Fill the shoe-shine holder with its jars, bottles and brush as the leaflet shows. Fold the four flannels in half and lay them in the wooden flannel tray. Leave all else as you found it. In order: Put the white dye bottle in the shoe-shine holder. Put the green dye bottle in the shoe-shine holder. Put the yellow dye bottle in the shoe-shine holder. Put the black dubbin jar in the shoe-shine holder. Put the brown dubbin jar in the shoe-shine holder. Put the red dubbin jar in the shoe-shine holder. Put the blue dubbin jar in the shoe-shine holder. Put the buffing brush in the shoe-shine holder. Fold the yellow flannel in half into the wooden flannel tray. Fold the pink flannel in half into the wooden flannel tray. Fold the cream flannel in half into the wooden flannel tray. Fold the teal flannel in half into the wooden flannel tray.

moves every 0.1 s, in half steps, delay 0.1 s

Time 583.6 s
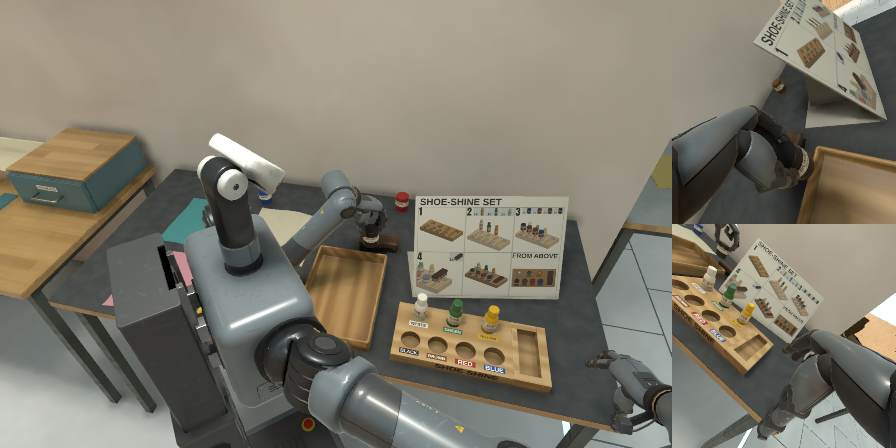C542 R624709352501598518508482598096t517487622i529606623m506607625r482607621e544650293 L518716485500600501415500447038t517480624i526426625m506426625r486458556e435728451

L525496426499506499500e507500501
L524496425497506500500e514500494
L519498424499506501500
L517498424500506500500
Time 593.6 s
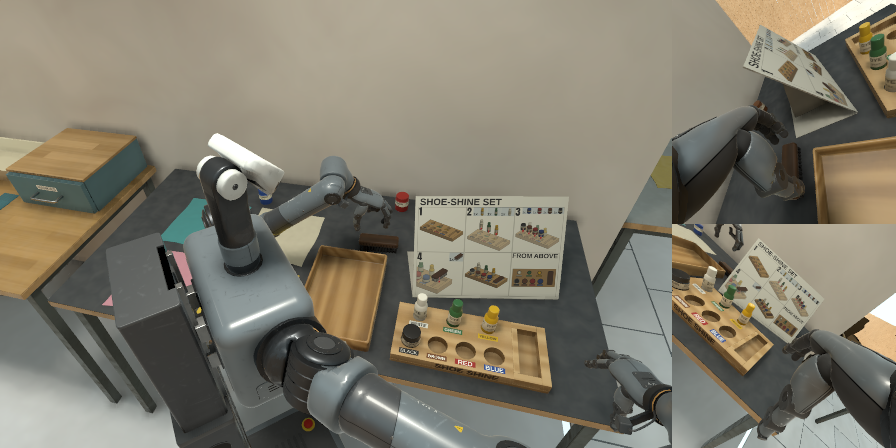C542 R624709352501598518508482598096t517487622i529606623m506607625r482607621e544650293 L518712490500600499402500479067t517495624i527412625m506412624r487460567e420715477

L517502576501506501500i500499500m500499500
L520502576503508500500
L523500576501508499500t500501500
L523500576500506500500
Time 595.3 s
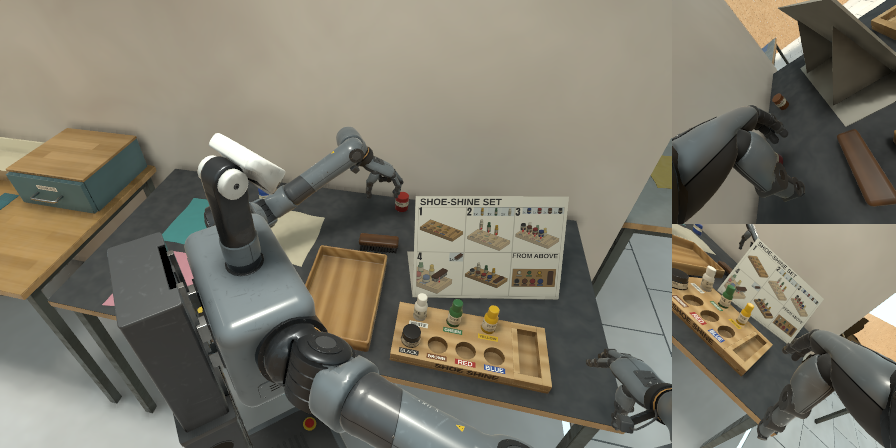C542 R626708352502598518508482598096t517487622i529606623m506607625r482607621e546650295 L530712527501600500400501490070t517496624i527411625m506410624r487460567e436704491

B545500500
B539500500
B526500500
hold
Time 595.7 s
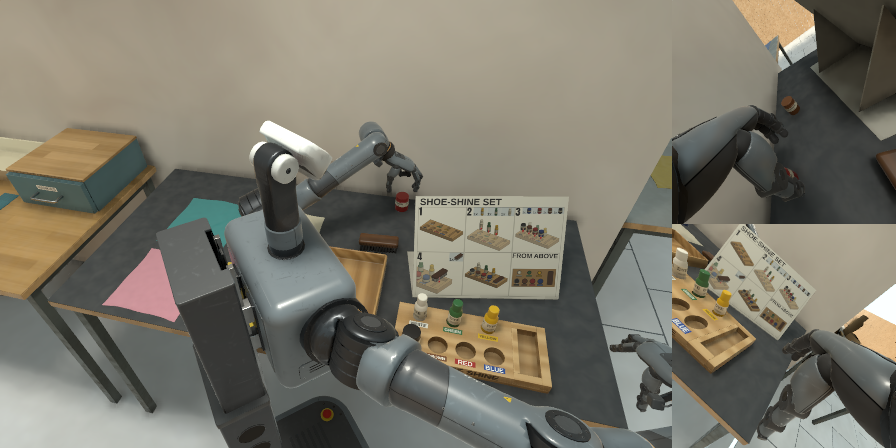C542 R644710362501598517508483598096t517487622i529606623m506607625r482607621e563650303 L549714536500600500400500490070t517496624i527411625m506410624r487460567e452704499

hold
hold
hold
hold
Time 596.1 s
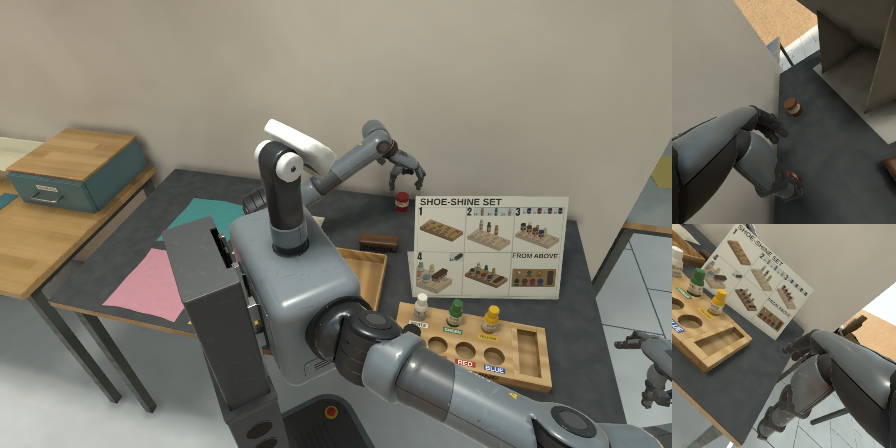C542 R644709362502598518508482598096t517487622i529606623m506607625r482607621e565650304 L549712536500600500400500490070t517496624i527411625m506410624r487460567e454704500

hold
hold
hold
Le492492506
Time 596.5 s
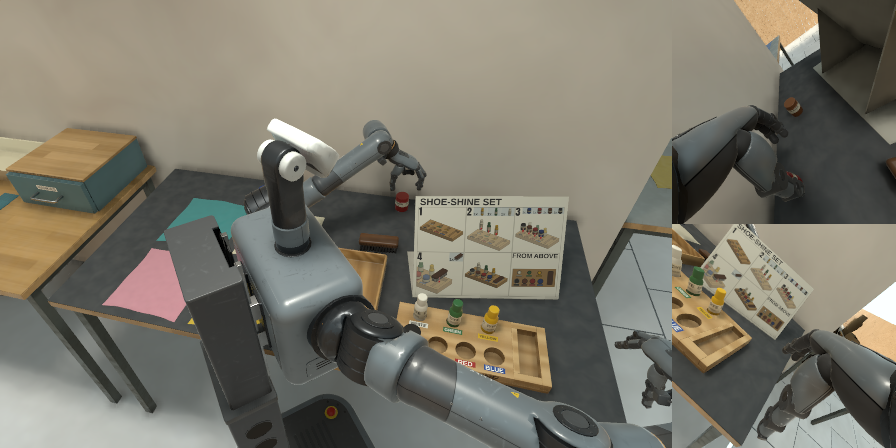C542 R645710362501598518508482598096t517487622i529606623m506607625r482607621e565650304 L550713537500600500400500490070t517496624i527411625m506410624r487460567e454704500

Le472470523
Le456448536
L499502499e453436538
Le459430536
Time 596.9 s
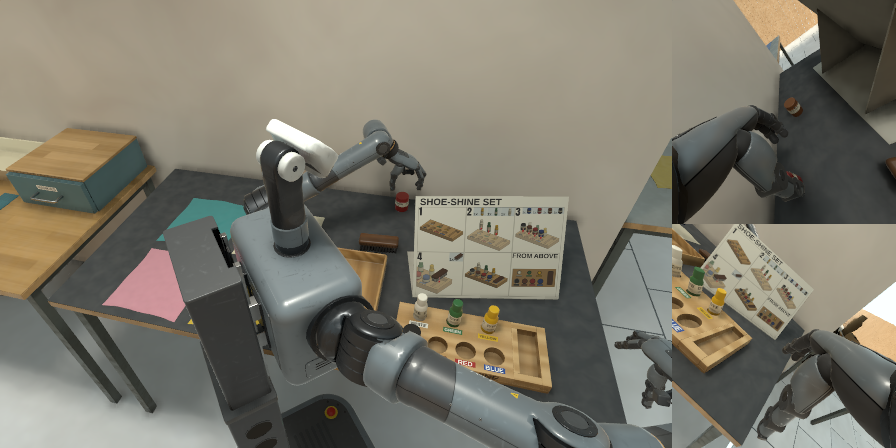C542 R645710362501598518508482598096t517487622i529606623m506607625r482607621e565650304 L550713537500600500400500490070t517496624i527411625m506410624r487460567e449698504

Le463426531
Le470424527
L501500499e475422523
Le482422518
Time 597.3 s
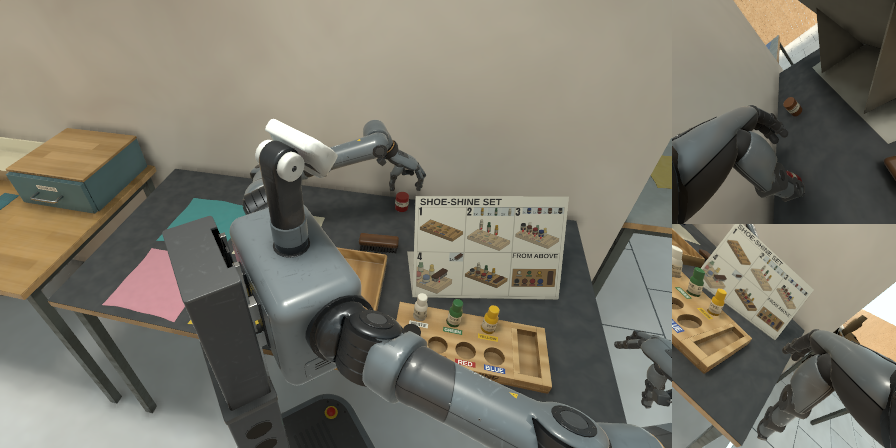C542 R645709362501598518508482598096t517487622i529606623m506607625r482607621e565650304 L550713537500600501400500490070t517496624i527411625m506410624r487460567e441682511

L499502499e489426514
L497502500499500501500e493430510
Le499442507
hold
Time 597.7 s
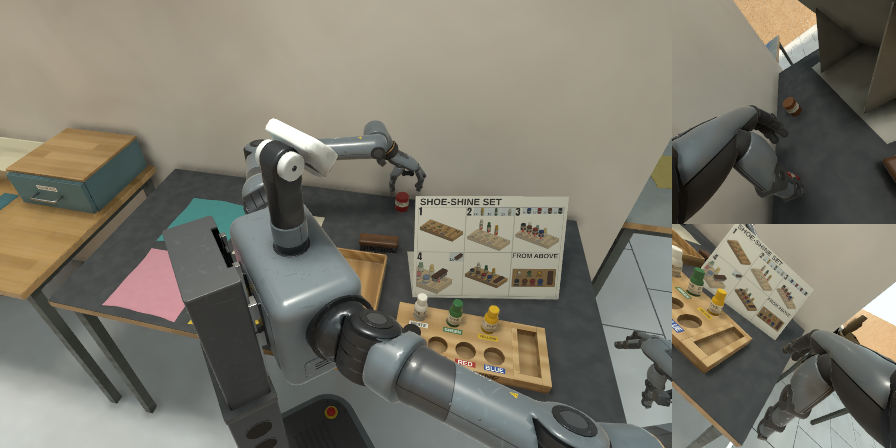C542 R645709362501598518508482598096t517487622i529606623m506607625r482607621e565650304 L550713537500600500400500490070t517496624i527411625m506410624r487460567e438666514

hold
hold
L517500503
L538500504500502500500
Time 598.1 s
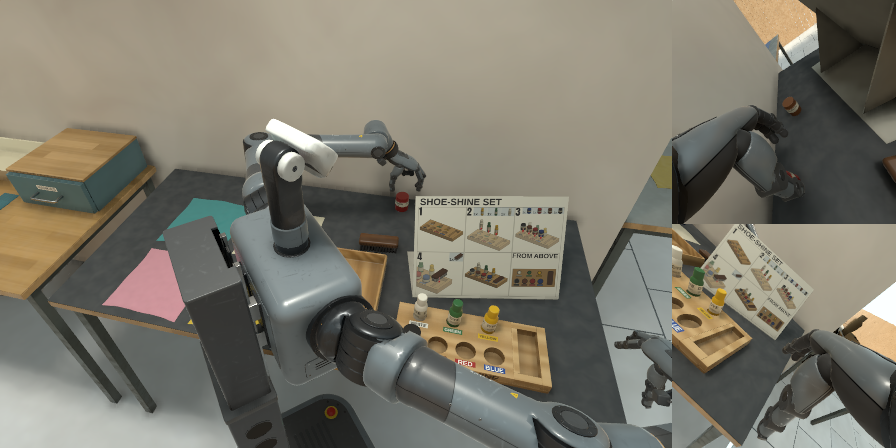C542 R645709362501598518508482598096t517487622i529606623m506607625r482607621e565650304 L550713537500600500400500490070t517496624i527411625m506410624r487460567e438662515

L558502504
L568506503501502499500
L572506501501504499500
L571506500
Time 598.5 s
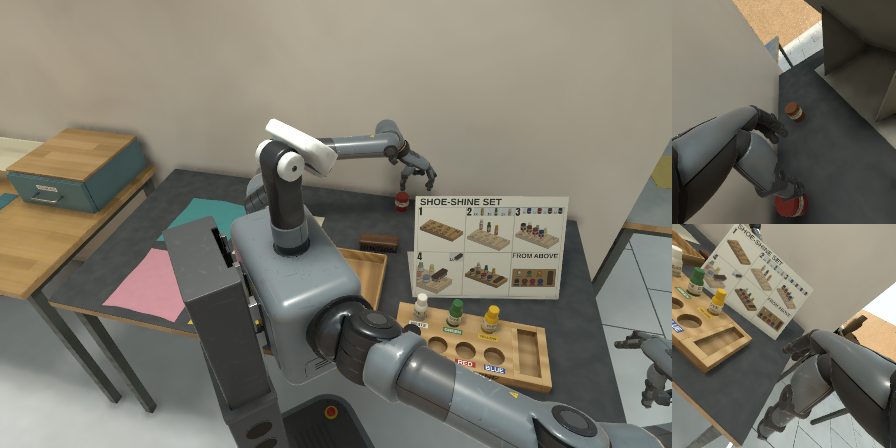C542 R645709362501598518508482598096t517487622i529606623m506607625r482607621e565650304 L561714537500600500400500492070t517496624i527411625m506410624r487460567e450669515

L571506497500502500500
L571508497500502500500
L571508494501502499500
L574510491
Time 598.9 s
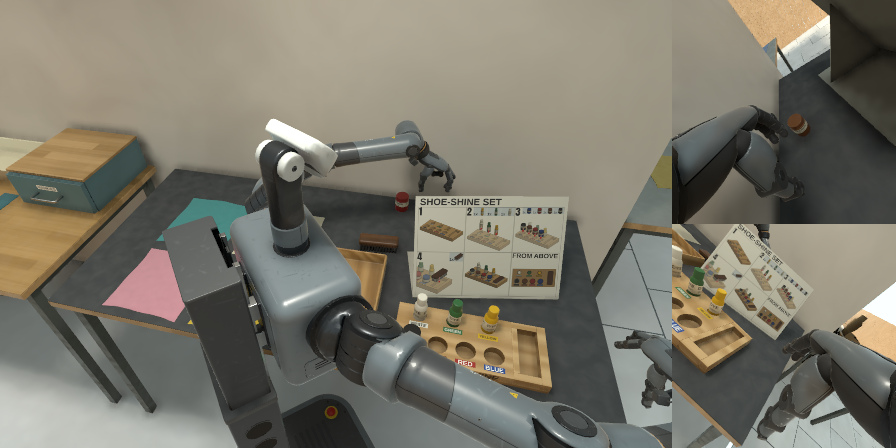C542 R645709362501598518508482598096t517487622i529606623m506607625r482607621e565650304 L576715537499600499400499494070t517496624i527411625m506410624r487460567e466674514

L575510490
L573512488
L568516488
L564518490
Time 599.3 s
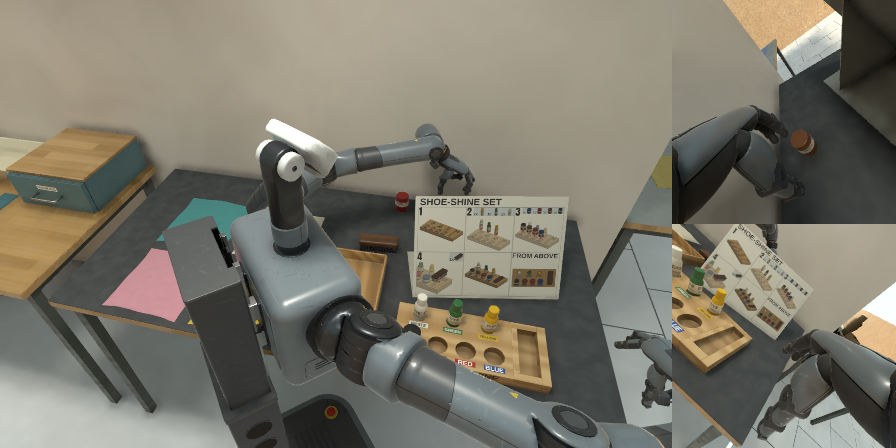C542 R645709362501598518508482598096t517487622i529606623m506607625r482607621e565650304 L592718535499600500400499494070t517496624i527411625m506410624r487460567e483676509

L551526491
L538532493
L524534496
L514528497
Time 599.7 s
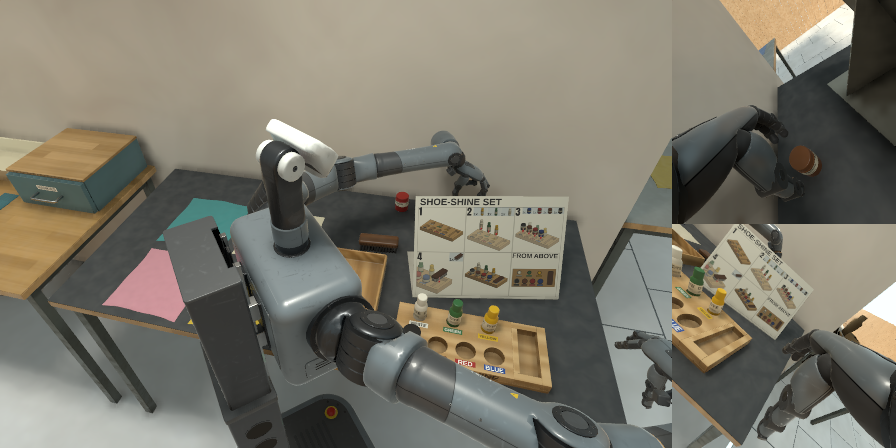C542 R645709362501598518508482598096t517487622i529606623m506607625r482607621e565650304 L603724533500600500400500494070t517496624i527411625m506410624r487460567e496676502

L507516499
hold
L499500501
L499500501
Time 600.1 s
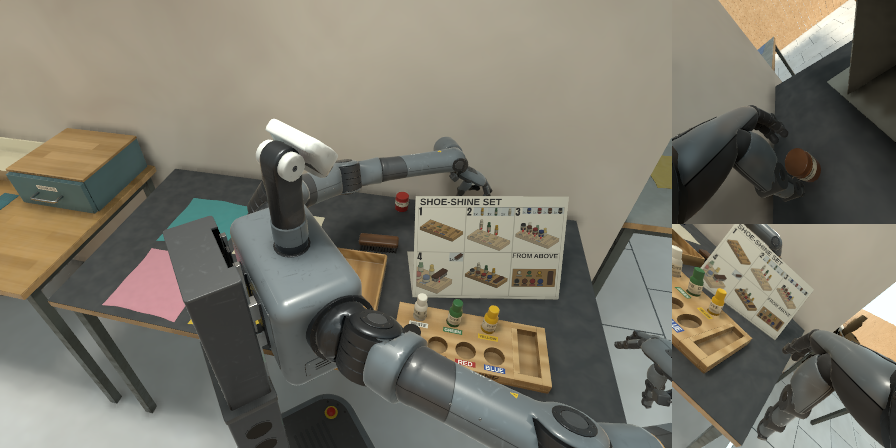C542 R645709362501598518508482598096t517487622i529606623m506607625r482607621e565650304 L606727532500600500400500494070t517496624i527411625m506410624r487460567e499677499

L500502500
L503514500
L504528501t500499500i500502500m500502500
L504536501i500501500
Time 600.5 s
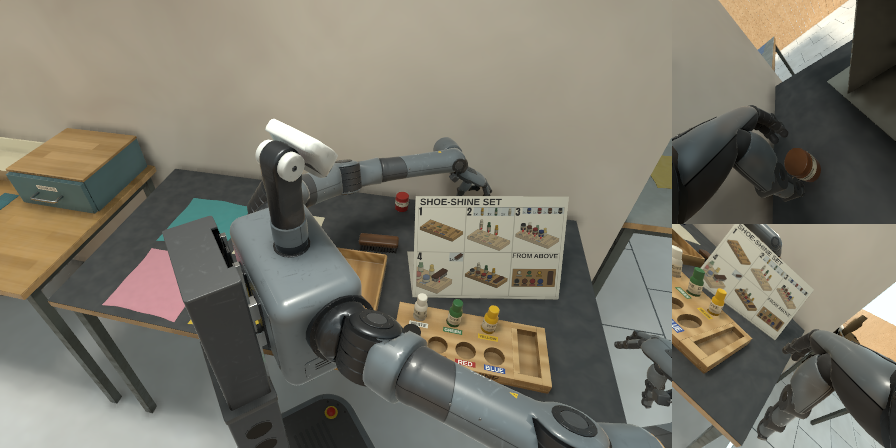C542 R645709362501598518508482598096t517487622i529606623m506607625r482607621e565650304 L606729533500600500400500494070t517496624i527411625m506410624r487460567e499677499

L501538499t500494500i500503500m500504500r500500498
L500530500t500497500i500503500m500504500r500500501
L500518500t500500499i500499500m500500501r500500501
Lt500496500i500503500m500503500r500500501
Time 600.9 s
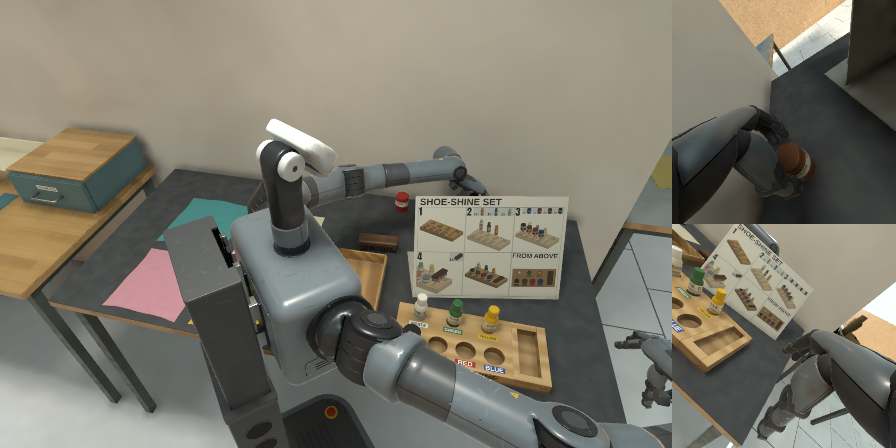C542 R645709362501598518508482598096t517487622i529606623m506607625r482607621e565650304 L606736533500600500400500494063t517492624i527413625m506414624r487460566e501679496

Lt500499500i500502500m500501500
Lt500496500i500502500m500503499r500500499
L499500501t500492500i500504500m500505500r500500497
Lt500496500i500504500r500501500
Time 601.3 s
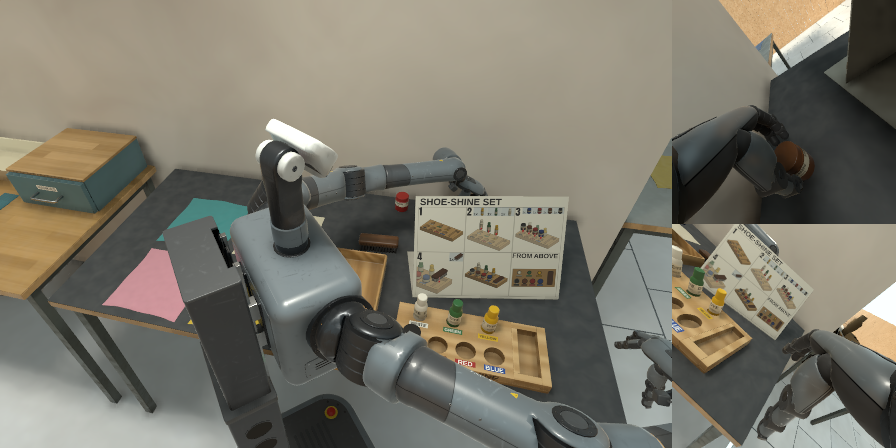C542 R645709362501598518508482598096t517487622i529606623m506607625r482607621e565650304 L606737533500600500400500494059t517491624i527415625m506415624r487460567e502679496

Lt500496500i500505500m500505500r500500501
L499500499t500497500i500505500m500505500
Li500505500m500505500
L500500500t500496500i500505500m500505500
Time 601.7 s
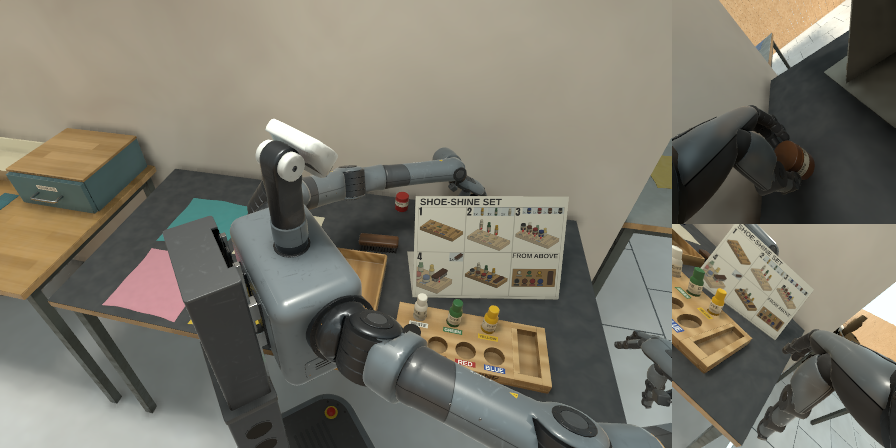C542 R645709362501598518508482598096t517487622i529606623m506607625r482607621e565650304 L606737533500600500400500494048t517485624i527420625m506421624r487460567e501679496

Lt500496500i500505500m500505500
Lt500496500i499505500m500505500
Lt500499500i500501500m500501500
Lt500493499i500503499m500502499r500500499
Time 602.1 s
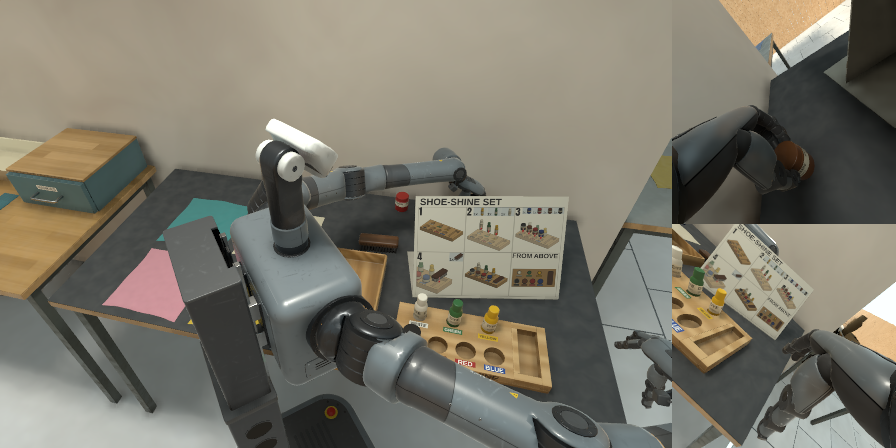C542 R645709362501598518508482598096t517487622i529606623m506607625r482607621e565650304 L606737533500600500400500494041t517483624i526425625m506426625r487460567e502679496

Lt501487498i500505499m500504499r500500497
Lt501484497i499507499m500507498
Lr500500497
Lt501484497i499509499m500509498r500500497
Li499510498r500500497
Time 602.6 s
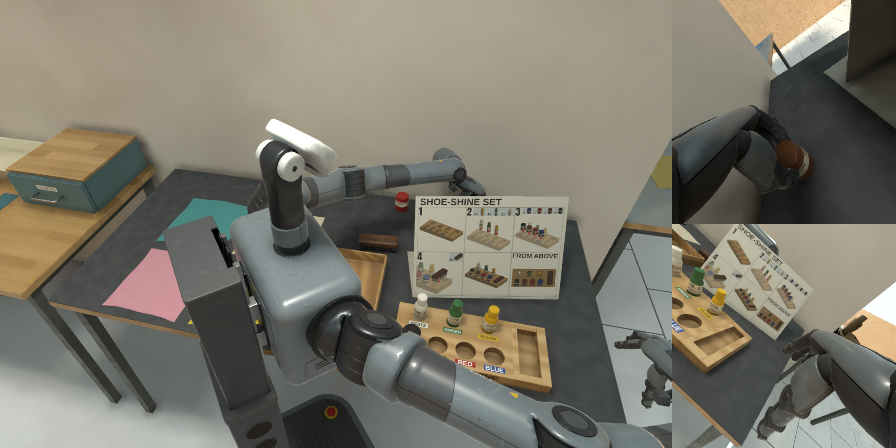C542 R645709362501598518508482598096t517487622i529606623m506607625r482607621e565650304 L606737533500600500400500494039t517481623i526425625m506426624r487460564e502679496

Lr500500497
L500496500i499509498r500500497
L497478500e490490513
L494458500t502484497m500508498r500499497e480484523
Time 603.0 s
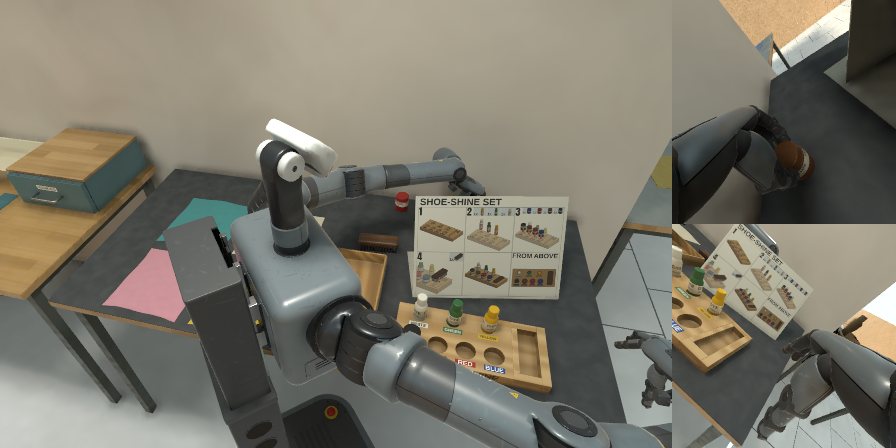C542 R645709362501598518508482598096t517487622i529606623m506607625r482607621e565650304 L606737533500600500400500494038t516481624i526426625m506427625r487460560e501679496

L487448501
L477448503500498500500
L458452506500496500500r500499499
L439460507499494501500
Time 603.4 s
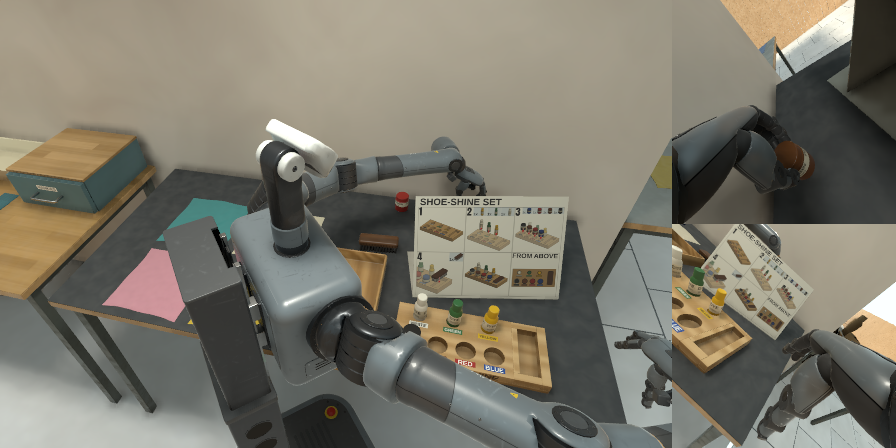C542 R645709362501598518508482598096t517487622i529606623m506607625r482607621e565650304 L603726533500600501400500493038t517481624i526426625m506427625r487459557e496677501

L425466507499494501500
L417472505499494499500
L417478502499494499500
L421484500499494501500
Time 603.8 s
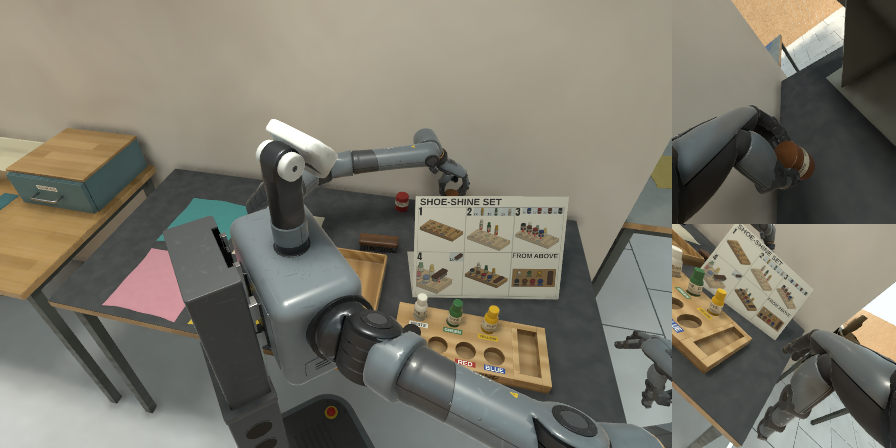C542 R645709362501598518508482598096t517487622i529606623m506607625r482607621e565650304 L586719534501600500401501488038t517481624i526426625m506427625r487458557e478677510

L425488499499492501500
L426492497499490501500
L428492493499490501500
L428494490499490501500e425466507
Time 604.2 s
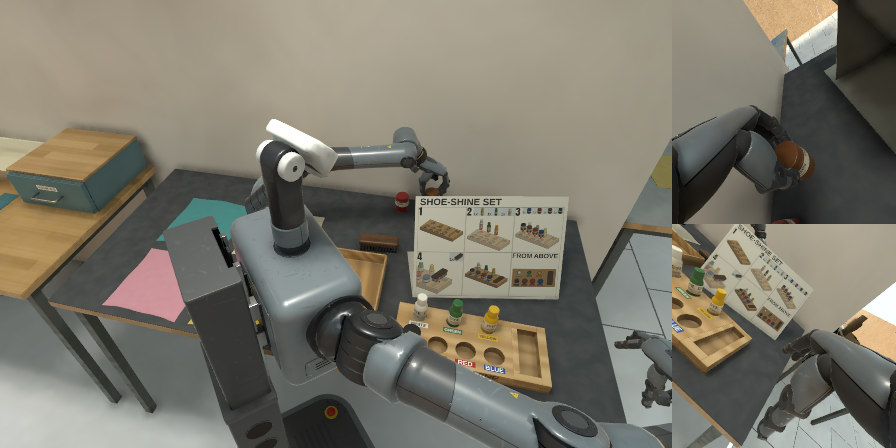C542 R645709362501598518508482598096t517487622i529606623m506607625r482607621e565650304 L570717534500600500402500482038t517481624i526426625m506427625r487458557e460675514

L425494488499490501500e421460503
L425494485500490500500
L429496483500490500500
L438498483499492501500
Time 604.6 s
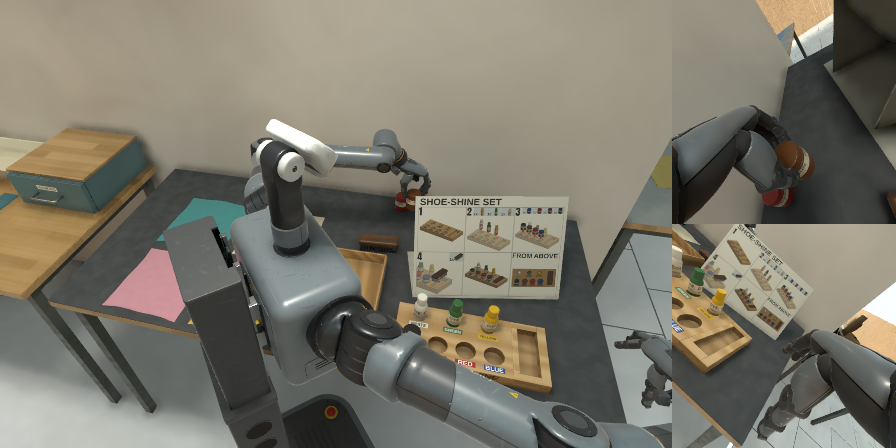C542 R645709362501598518508482598096t517487622i529606623m506607625r482607621e565650304 L555716531501600501403501475038t517481624i526426625m506427625r487458557e443667515

L453500487499494501500
L467500490499496501500
L483500494
hold
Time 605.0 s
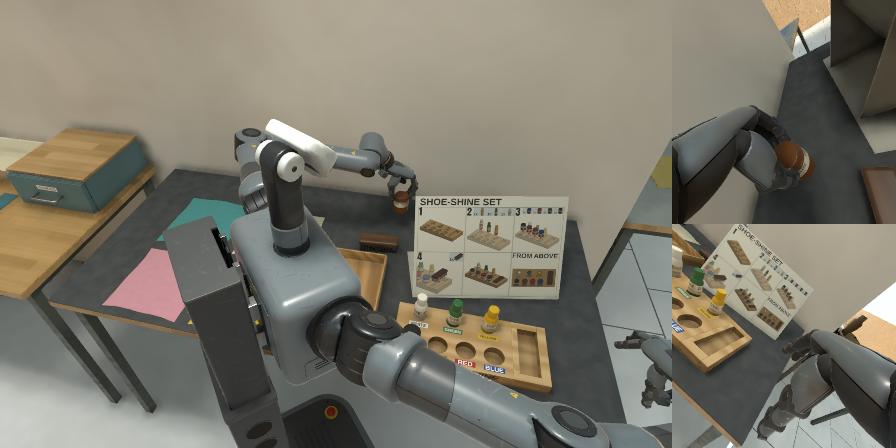C542 R645709362501598518508482598096t517487622i529606623m506607625r482607621e565650304 L545716529500600500404500471038t517481624i526426625m506427625r487458557e433658513

hold
hold
B496500500
B483500500
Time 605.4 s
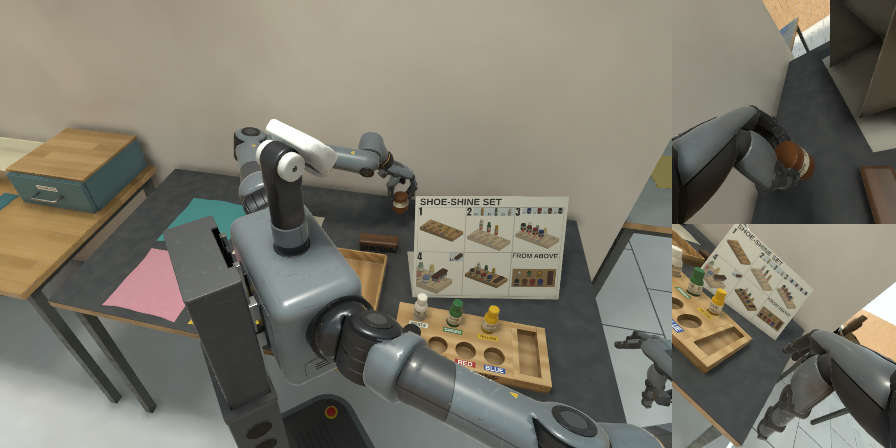C542 R645709362501598518508482598096t517487622i529606623m506607625r482607621e565650304 L545716528500600500404500471038t517481624i526426625m506427625r487458557e432657513

B467500500
B456500501
B455500501
B462500501
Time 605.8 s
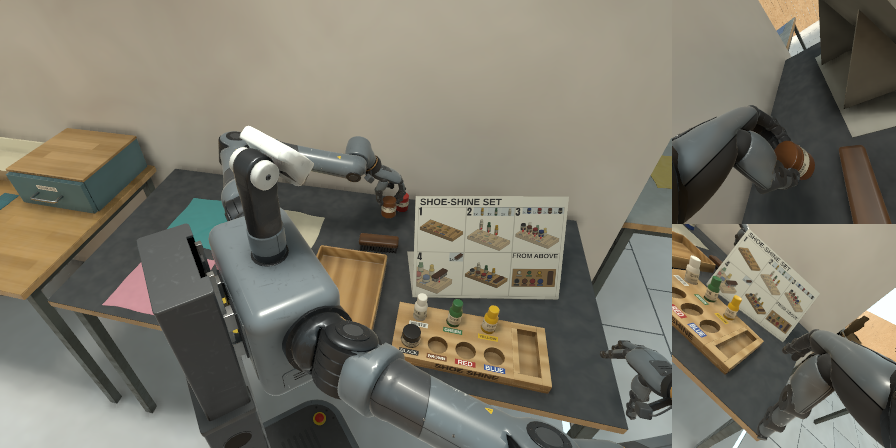C542 R632709356501598518508482598096t517487622i529606623m506607625r482607621e554650299 L532716522500600500404500471038t517481624i526426625m506427625r487458557e421658508

B477500500
hold
hold
hold
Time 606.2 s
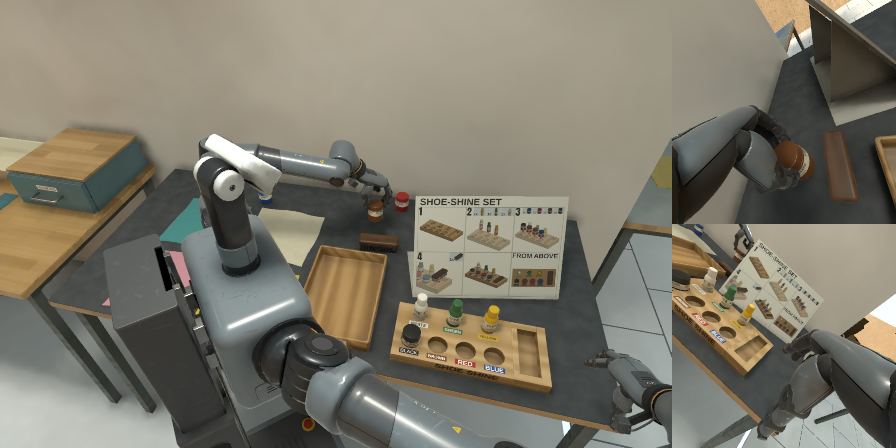C542 R624709352502598518508482598096t517487622i529606623m506607625r482607621e544650294 L524715518500600500404500471038t517481624i526426625m506427625r487458557e411657503

hold
L493494496
hold
hold
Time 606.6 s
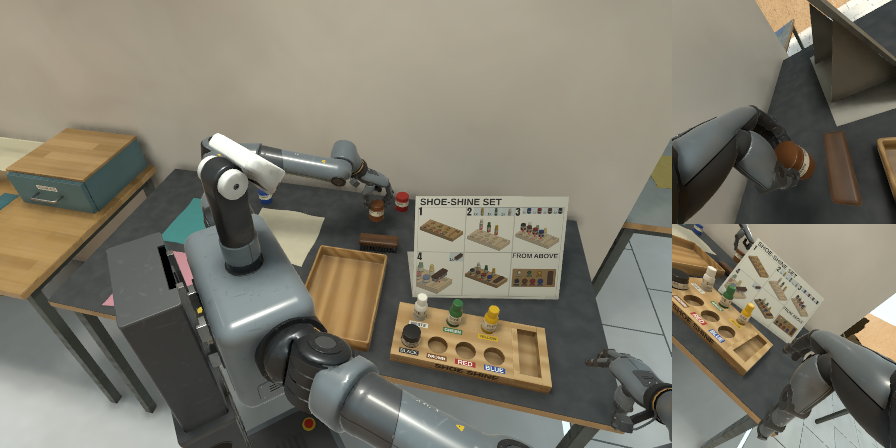C542 R624709352501598518508482598096t517487622i529606623m506607625r482607621e545650294 L524715518500600500404500471038t517481624i526426625m506427625r487458557e412658503

hold
L496498482500498500500
L487496459500496500500
L481494442500494500500
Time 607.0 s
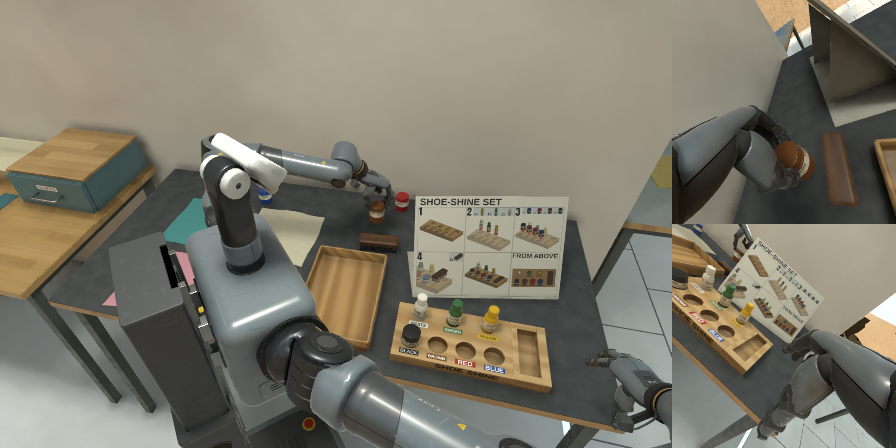C542 R625709352501598518508482598096t517487622i529606623m506607625r482607621e545650294 L524716516500600500405500470038t517481624i526426625m506427625r487458557e411657503

L483496432500492500500
L483496429500492500500
L484496431500492500500
L483496429499492501500
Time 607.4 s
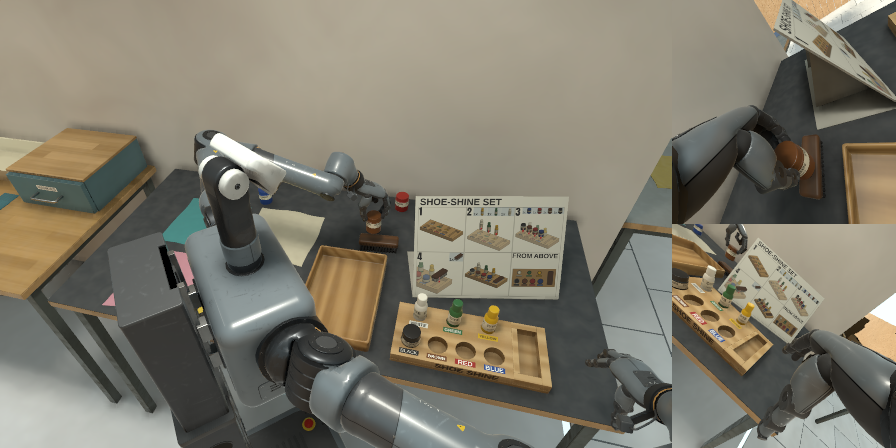C542 R625709352501598518508482598096t517487622i529606623m506607625r482607621e545650294 L521715501500600500407500464038t517481624i526426625m506427625r487458557e408653501

L483496432499494501500
L488496432500496500500
L497496432e507572504
L504496448e511650494
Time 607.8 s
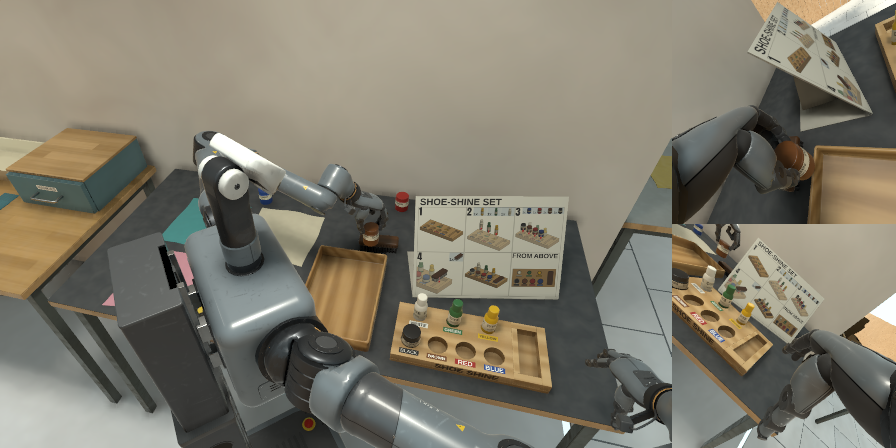C542 R625709352501598518508482598096t517487622i529606623m506607625r482607621e545650294 L518714487500600501408500460038t517481624i526426625m506427625r487458557e408653501

L506496469500500500500e518696470
L503496480500498500500e530684448
L503498480e538652436
L504498476e542618438
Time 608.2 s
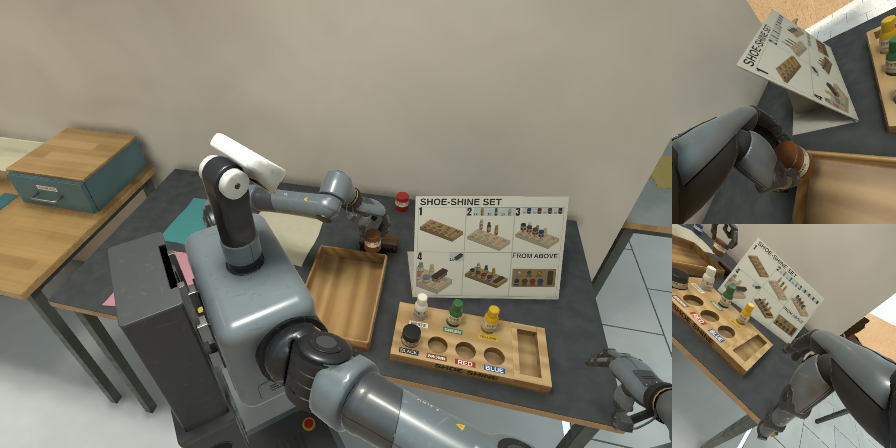C542 R625709352501598518508482598096t517487622i529606623m506607625r482607621e545650294 L519714479500600500409500459038t517481624i526426625m506427625r487458557e411688496

L508498469e548592440
L515498450500498500500e561580442
L521496436e566556456
L524496428e564530476
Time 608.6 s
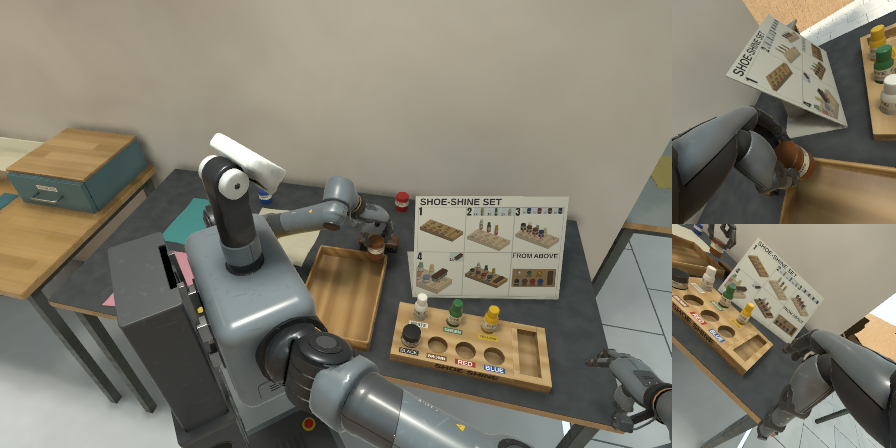C542 R625709352501598518508482598096t517487622i529606623m506607625r482607621e545650294 L521714471500600499409500458038t517481624i526426625m506427625r487458557e422711482

L524496428501498501500e559512489
L521498428
L515498428
L508498426
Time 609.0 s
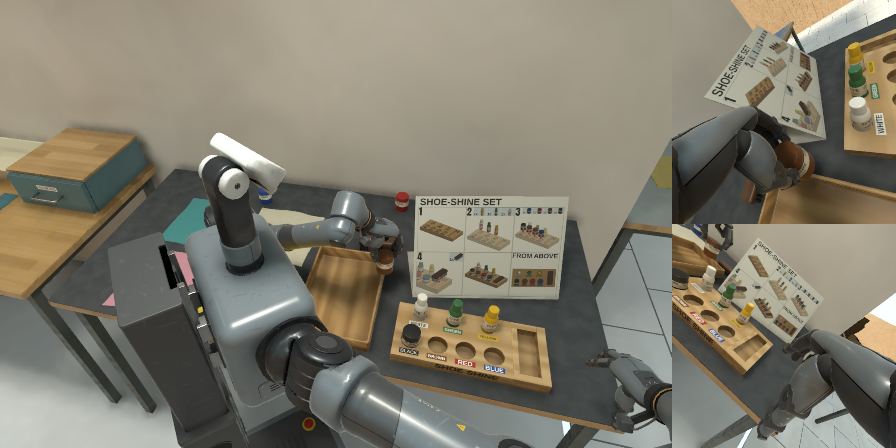C542 R625709352501598518508482598096t517487622i529606623m506607625r482607621e545650294 L526713455500600501410500457038t517481624i526426625m506427625r487458557e435715478

L505496426
L505496426
L505496426
L507498428
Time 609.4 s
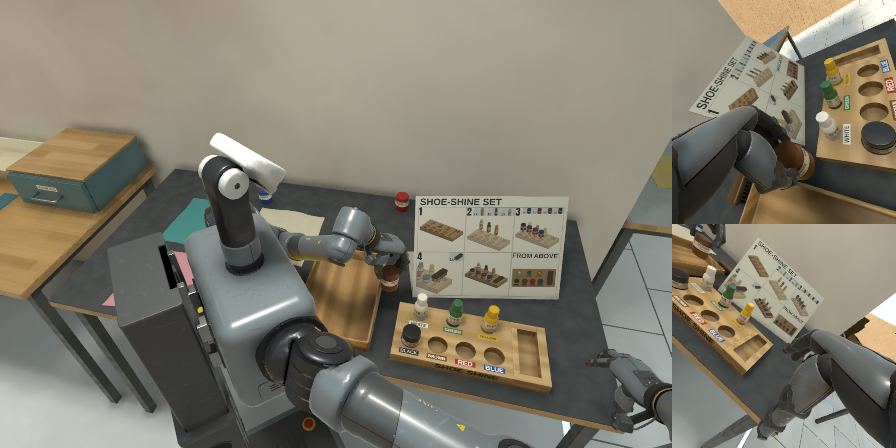C542 R625709352501598518508482598096t517487622i529606623m506607625r482607621e545650294 L527713439500600501410500457038t517481624i526426625m506427625r487458557e445717474

L510498428
L514498432497500500500e562478503
L521498433e576446534
L530500436e584436529
